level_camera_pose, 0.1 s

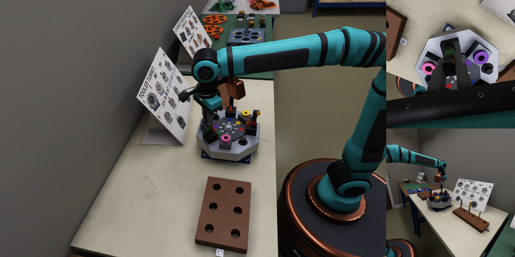R 12 583 647, 0 100 1, -53 -1 85, 17. Camera 1573, -5 69 72, 100 7 0
R503646412500600501447499585017

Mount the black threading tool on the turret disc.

R503647412500600501447499585007
